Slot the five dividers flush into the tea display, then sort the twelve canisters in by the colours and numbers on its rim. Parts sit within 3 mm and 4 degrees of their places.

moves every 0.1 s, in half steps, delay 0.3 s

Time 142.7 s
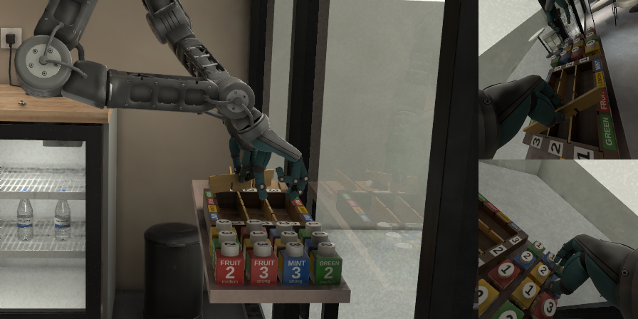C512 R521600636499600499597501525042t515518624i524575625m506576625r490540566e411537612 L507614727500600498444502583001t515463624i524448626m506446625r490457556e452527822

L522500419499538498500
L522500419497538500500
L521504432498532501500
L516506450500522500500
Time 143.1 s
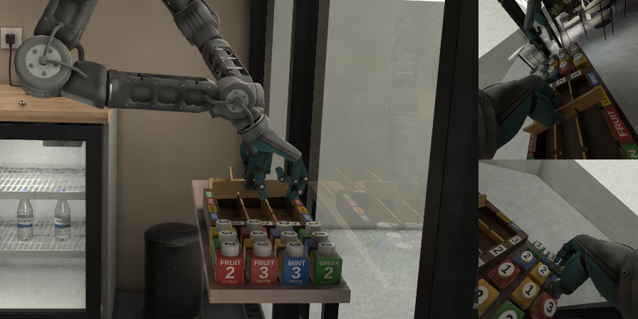C512 R521599636499600499597501525042t515518624i524575625m506576625r490540566e411538612 L511614709500600498471502596001t515463624i524448626m506446625r490457556e472526810

L507506471500514500500
L500504490
hold
hold
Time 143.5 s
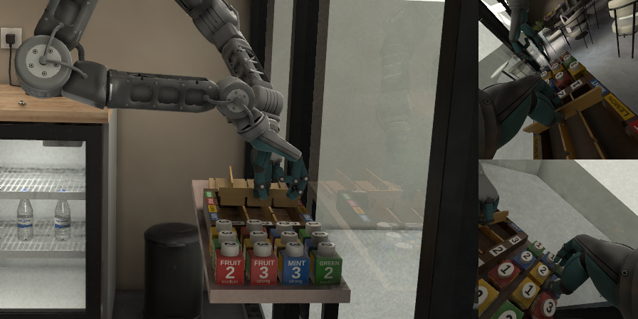C512 R521599636499600499597501525042t515518624i524575625m506576625r490540566e411538612 L516615696500600498492502600001t515463624i524448626m506446625r490457556e486523795

L499500498
hold
hold
hold
L500502500497496500500
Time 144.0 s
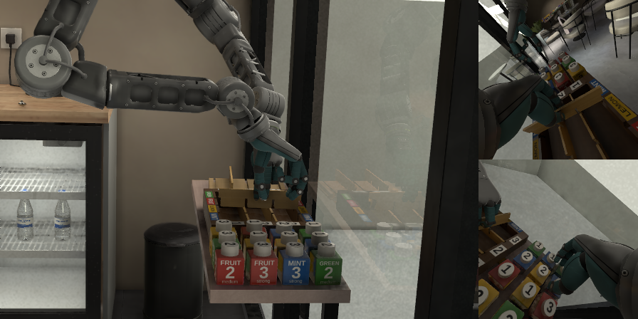C512 R521599636499600499597501525042t515518624i524575625m506576625r490540566e411538612 L516616695500600497493503600001t515463624i524448626m506446625r490457556e487524793

L502504499494492499500
L499506498494490499500
L500508497496492498500
L502508499
L500510500500498500500
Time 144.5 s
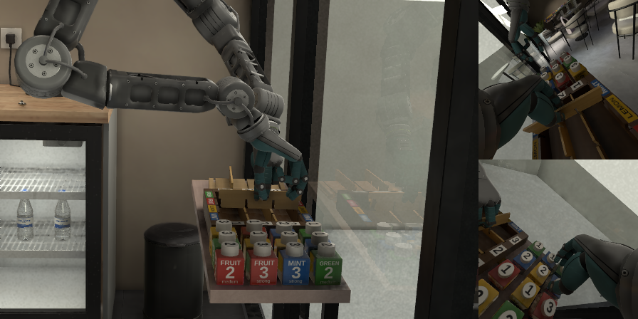C512 R521599636499600499597501525042t515518624i524575625m506576625r490540566e411538611 L516616695500600495490505599001t515463624i524448626m506446625r490457556e486524794

L500514500
L500516500i498506497m500502499
L500518500
L500520500
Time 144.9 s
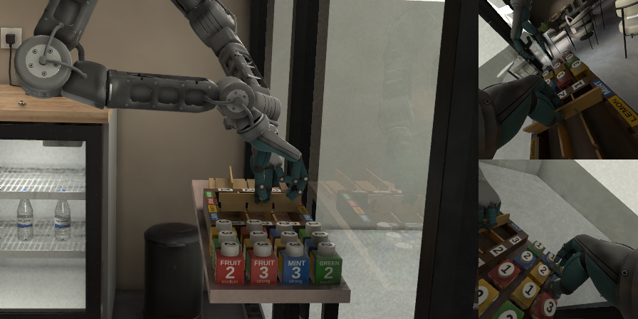C512 R521599636499600499597501525042t515518624i524575625m506576625r490540566e411538611 L516618695501600494486506599001t515463624i524448626m506446625r490457556e484526794

L498520501
L498520501
L498520501
L498516501
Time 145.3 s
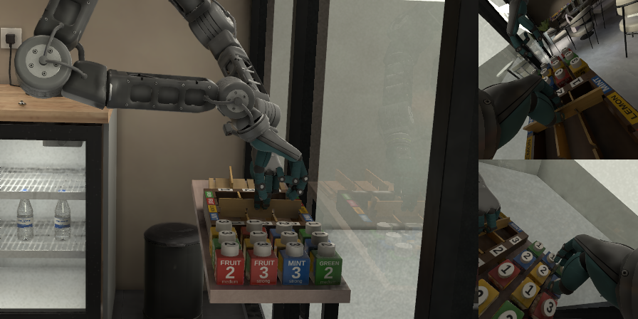C512 R521599636499600499597501525042t515518624i524575625m506576625r490540566e411538612 L516622694501600494486507599001t515462624i524448625m506446625r490457556e484527791

L500510503
L500508503
hold
hold
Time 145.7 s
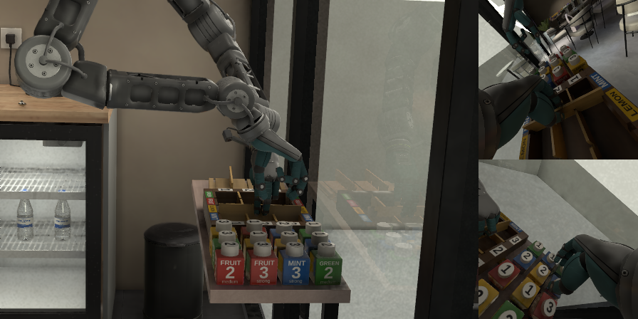C512 R521599636499600499597501525042t515518624i524575625m506576625r490540566e411538612 L516625694501600493486507599000t515462624i524448625m506446625r490457556e483528790

hold
L498504504501494502500
L499500506503488500500e497498507
L499496506t503491497m500504498
L500494503
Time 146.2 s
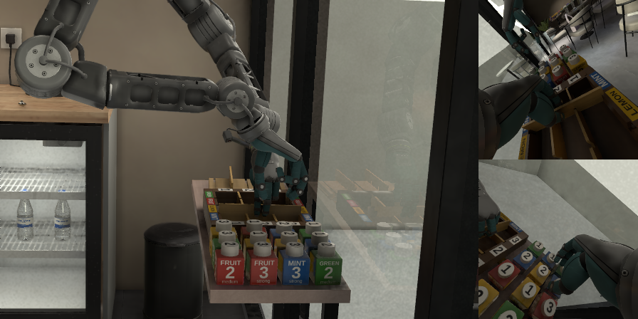C512 R521600636499600499597501525042t515518624i524575625m506576625r490540566e411538612 L516625694501600493486507599000t515462624i524448625m506446625r490457556e483528789

L500494500
hold
hold
hold
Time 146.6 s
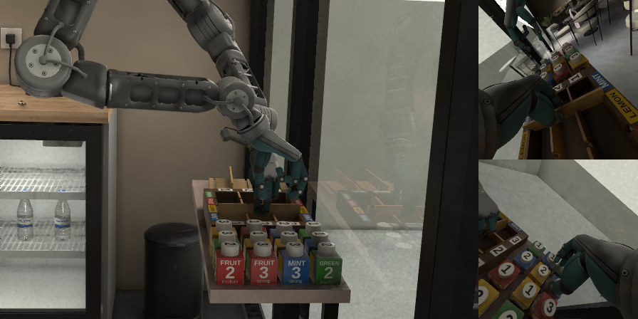C512 R521600636499600499597501525042t515518624i524575625m506576625r490540566e411537612 L516625695501600495481505598001t515462624i524448625m507445625r490457556e483528791

hold
L502498499498498504500
L503498498496496505500
L503500498
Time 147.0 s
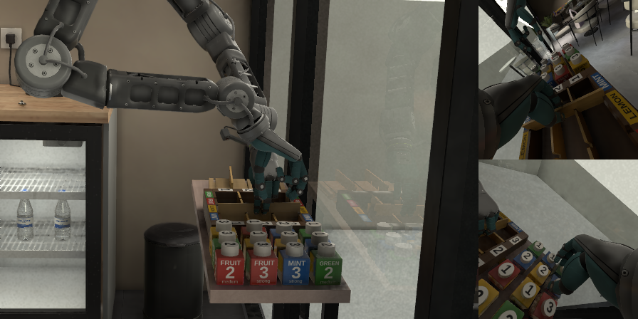C512 R521599636499600499597501525042t515518624i524575625m506576625r490540566e411537612 L516624695501600495481506598001t515462624i524448625m507445625r490457556e483528791

L502504499
L500506500
L500508500
L500510500
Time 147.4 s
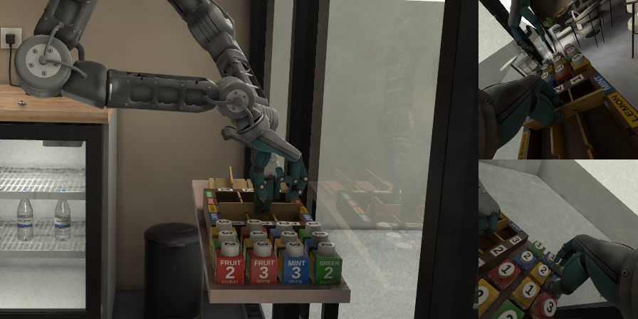C512 R521599636499600499597501525042t515518624i524575625m506576625r490540566e411537612 L516624695499600493479507598001t515462624i524448625m507445625r490457556e483528791

L500510500
hold
hold
L500502500
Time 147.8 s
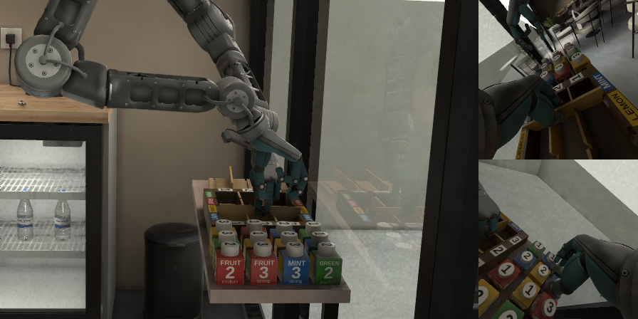C512 R521599636499600499597501525042t515518624i524575625m506576625r490540566e411537612 L516626695499600493479507598001t515462624i524448625m507445625r490457556e483528790

hold
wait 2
L497506500501500494500t503484494i498508497m499508496r500500501
L496512501500500490500t504475489i497512495m499512494
L497518500499500491500t505473487i496513494m499513493
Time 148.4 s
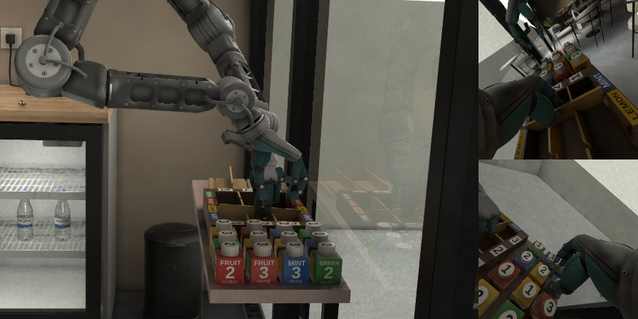C512 R521599636499600499597501525042t515518624i524575625m506576625r490540566e411537612 L516626695499600493479507598001t515462624i524448625m507445625r490457556e483529789

L498520501i496513494
L498518501r500500499
L500514500t505474488
L499510498502500499500
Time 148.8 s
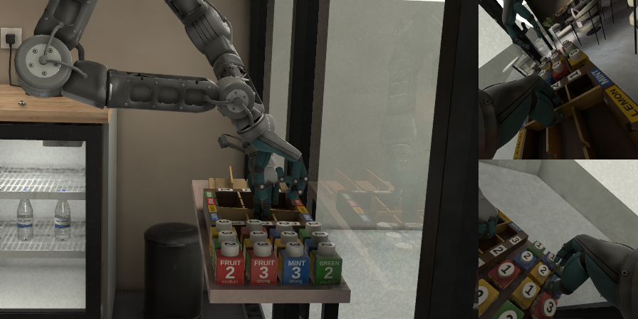C512 R521599636499600499597501525042t515518624i524575625m506576625r490540566e411537612 L516629695504600493480508598000t515461624i524449625m508446625r490457556e481530789

hold
hold
hold
L497504500t502486495i497507498m498507497
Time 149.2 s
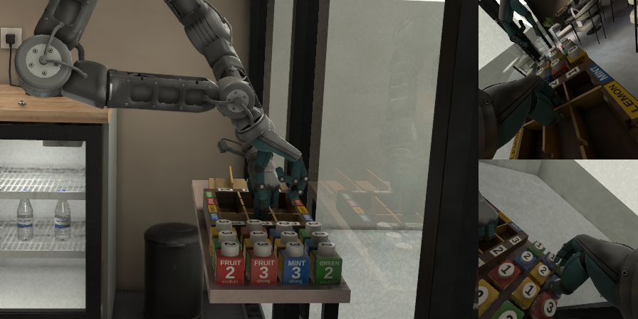C512 R521599636499600499597501525042t515518624i524575625m506576625r490540566e411537612 L516631695505600493480508598000t516461623i525449625m509446625r490457556e481531788

L497502500t500499500i500501500m500501500
Lt500502500i500498500m500498500
Lt500504500i501496500m501496500
Lt500509499i501488500m500490499r500501503
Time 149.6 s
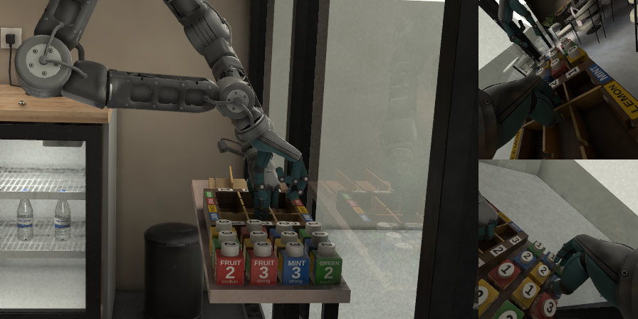C512 R521600636499600499597501525042t515518624i524575625m506576625r490540566e411537612 L516630695505600493480508598000t516462624i524448626m509446625r490457556e481531788

Lt500509500i500488500m499491500r500502506
Lt500504501i499492500r500503506
L500498500i498498500m498498501r500501506
L500484500m498500501r500500504
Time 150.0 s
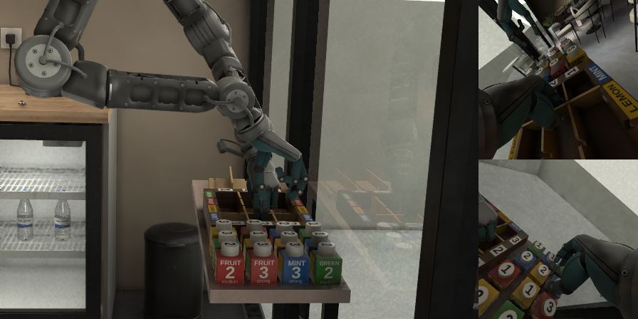C512 R521599636499600499597501525042t515518624i524575625m506576625r490540566e411537612 L516631695505600493480508598014t515469623i526440626m510439624r490458557e481531788

L500464500r500500503
L501444502r500500502
L501432504500498500500
L497444524501490502500
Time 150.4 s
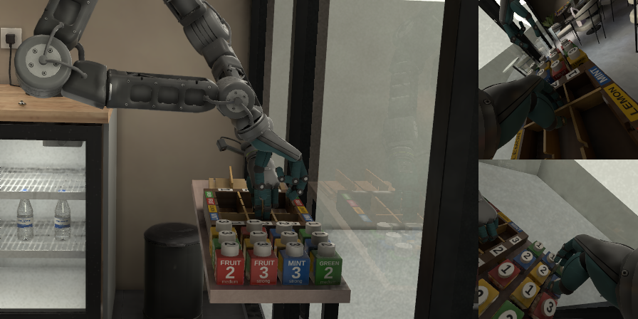C512 R521599636499600499597501525042t515518624i524575625m506576625r490540566e411537612 L516628695505600493480508598020t515471625i524436626m507435626r490460564e480531789

L491468550500480503500
R498500501 L485488574500470503500
L485498586501464502500
L485500591501462502500
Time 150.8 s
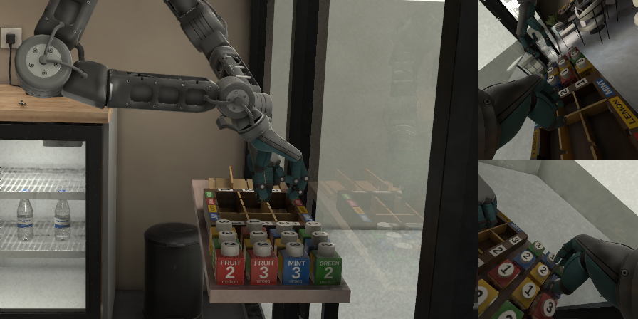C512 R521599636499600499597501525042t515518624i524575625m506576625r490540566e411537611 L516617697505600494476507597020t515471625i524436625m507436626r490460566e478529797

L486502592502462503500
L486502592502462503500
L485502591501462502500
L484500589501462502500e427488539
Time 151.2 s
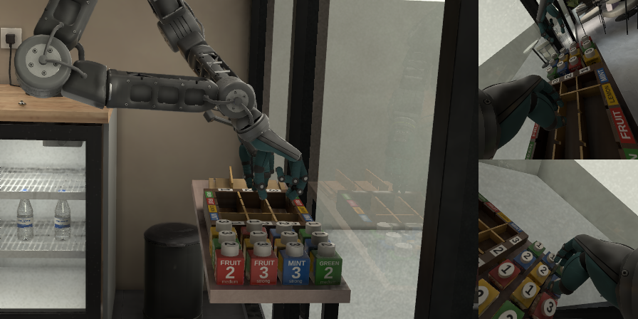C512 R521599636499600499597501525042t515518624i524575625m506576625r490540566e411537611 L512615717504600495449506586020t515471625i524436625m507436626r490460566e461531811

L484500589501462502500e432484535
L487500590501462502500
L485502591501462502500
L485502591501462502500
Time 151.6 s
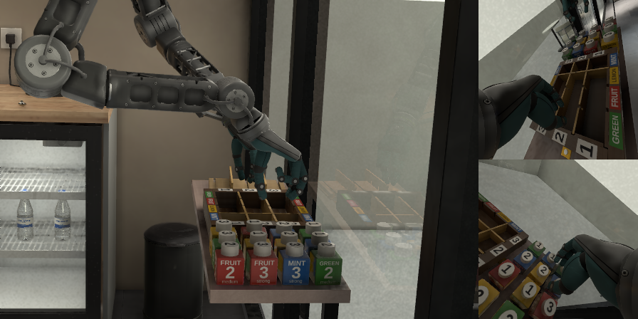C512 R521599636499600499597501525042t515518624i524575625m506576625r490540566e411537611 L509615737503600497427504568020t515471625i524436625m507436626r490460566e444530821

L485500591502462503500
L484500589502462503500
L485500591501460502500
L484500589501460502500
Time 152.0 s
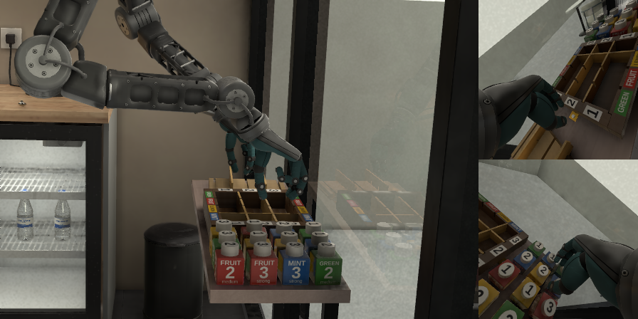C512 R521599636499600499597501525042t515518624i524575625m506576625r490540566e411537611 L506615757502600498410503544020t515471625i524436625m507436626r490460566e430525827

L486502588501462502500e469474515
L489510578501468502500e478480510
L491518565501474502500
L494528536501484502500
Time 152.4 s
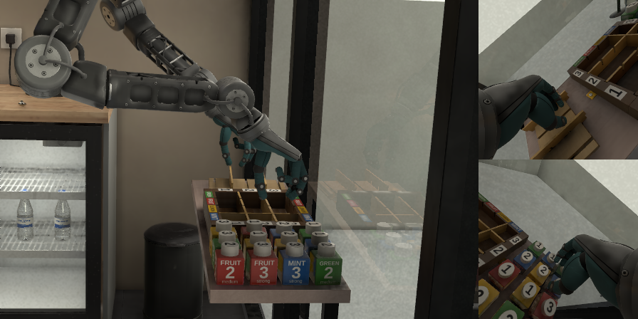C512 R521599636499600499597501525042t515518624i524575625m506576625r490540566e411537611 L503615774501600499402501519020t515471625i524436625m507436626r490460566e419520831

L498536514
L501526502500498500500
hold
hold
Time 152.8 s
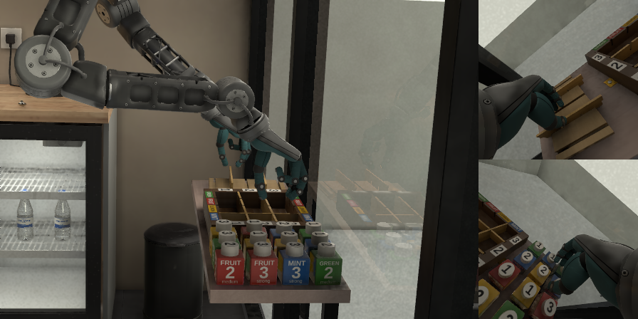C512 R521599636499600499597501525042t515518624i524575625m506576625r490540566e411537612 L500620788499600500400499499020t515471625i524436625m507436626r490460566e415518831

hold
hold
L499514498
L497530500
L499536498
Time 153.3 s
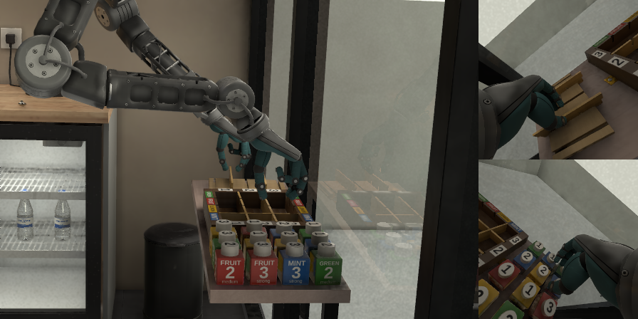C512 R521599636499600499597501525042t515518624i524575625m506576625r490540566e411537612 L500622788499600500400499498020t515471625i524436625m507436626r490460566e415520829

L500532500t500494500i500505500m500506500
L500520500
L500508500t499494500i500506500m500506500
Lt499495500i500506500m500506500
